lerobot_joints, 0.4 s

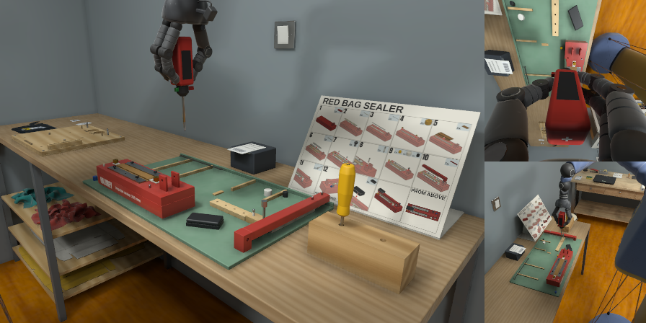R joints 103 41 -108 121 -67 8 -22, 637 -120 348, -4 20 -98, -98 -19 0, 35, tips 0 -28 176, 15 30 178, -15 30 177. Torso joints 904. Camera 261 -917 406, 54 79 -30, 82 -57 0
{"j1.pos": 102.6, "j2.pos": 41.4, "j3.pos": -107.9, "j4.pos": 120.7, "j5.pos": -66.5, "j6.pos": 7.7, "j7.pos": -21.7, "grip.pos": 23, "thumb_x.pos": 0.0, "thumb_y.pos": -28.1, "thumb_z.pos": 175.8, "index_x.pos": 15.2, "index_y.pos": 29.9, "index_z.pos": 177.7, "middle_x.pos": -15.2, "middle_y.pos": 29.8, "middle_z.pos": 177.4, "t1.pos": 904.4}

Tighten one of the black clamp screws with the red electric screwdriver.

{"j1.pos": 100.5, "j2.pos": 32.9, "j3.pos": -106.0, "j4.pos": 122.5, "j5.pos": -65.1, "j6.pos": 4.5, "j7.pos": -11.8, "grip.pos": 13, "thumb_x.pos": 0.0, "thumb_y.pos": 0.9, "thumb_z.pos": 164.1, "index_x.pos": 15.2, "index_y.pos": 5.2, "index_z.pos": 169.8, "middle_x.pos": -15.2, "middle_y.pos": 7.2, "middle_z.pos": 170.4, "t1.pos": 903.0}
